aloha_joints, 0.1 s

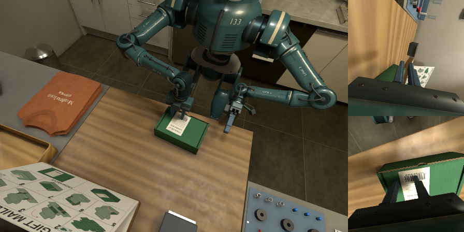R joints 76 21 -87 102 71 -89 78, 427 -24 880, 11 1 -99, -5 100 1, 40. L joints 62 57 -117 138 -32 -89 19, 403 209 893, 95 4 -30, 30 0 95, 11. Torso joints 385. Base. Camera 872 135 1594, -51 -20 -84, -44 90 5
[1.087, 1.001, -2.049, 2.401, -0.557, -1.556, 0.332, 0.10, 1.329, 0.362, -1.526, 1.779, 1.237, -1.547, 1.363, 0.37, 0.385, 0.000, 0.000, 0.000]

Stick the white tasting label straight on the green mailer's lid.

[1.085, 0.998, -2.047, 2.394, -0.557, -1.554, 0.335, 0.10, 1.325, 0.359, -1.532, 1.773, 1.231, -1.544, 1.363, 0.37, 0.385, 0.000, 0.000, 0.000]
